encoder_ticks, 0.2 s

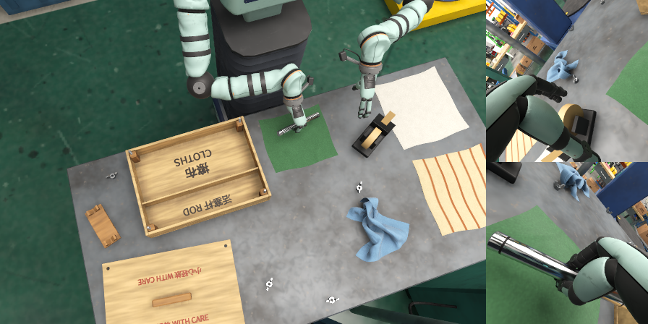R joints 44 21 -63 103 45 -109 112, 425 -3 894, 1 1 -100, 100 -1 1, 0, tips 12 36 101, 19 43 106, 3 36 102. L joints 43 54 -39 124 73 -102 85, 453 174 1032, 0 0 -100, -98 17 0, 81, tips 13 10 103, 18 -89 104, 3 -90 105. Torso joints 336. Base. Camera 859 -358 2091, -29 10 -95, 31 95 1
2548,2283,1327,3224,2558,808,3318,0,12,36,101,19,43,106,3,36,102,2540,2658,1600,3461,2875,891,3017,81,13,10,103,18,-89,104,3,-90,105,336,0,0,2048

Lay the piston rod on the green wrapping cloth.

2537,2282,1323,3216,2545,821,3324,0,15,59,88,15,22,95,5,31,98,2540,2658,1600,3461,2875,891,3017,81,13,10,103,18,-89,104,3,-90,105,336,0,0,2048
